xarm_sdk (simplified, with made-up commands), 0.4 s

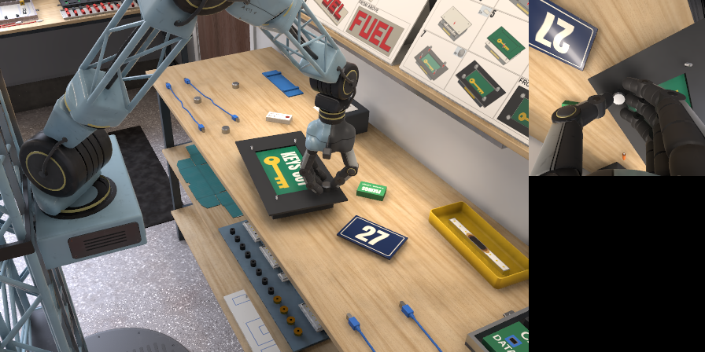R 635 -47 81, 0 0 -100, -81 58 0, 19, tips 0 -18 174, 30 17 177, 0 24 178, -30 17 177. Camera 98 -1019 869, 29 77 -57, 93 -37 -2
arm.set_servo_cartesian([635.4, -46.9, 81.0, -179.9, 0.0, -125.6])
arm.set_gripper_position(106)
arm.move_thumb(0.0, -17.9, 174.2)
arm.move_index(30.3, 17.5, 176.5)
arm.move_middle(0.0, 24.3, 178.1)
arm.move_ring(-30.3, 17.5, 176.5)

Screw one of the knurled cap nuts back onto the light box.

arm.set_servo_cartesian([633.3, -46.9, 80.1, -179.9, 0.0, -170.7])
arm.set_gripper_position(20)
arm.move_thumb(0.0, -10.7, 171.5)
arm.move_index(30.3, 14.9, 176.0)
arm.move_middle(0.0, 14.8, 175.6)
arm.move_ring(-30.3, 14.9, 176.0)
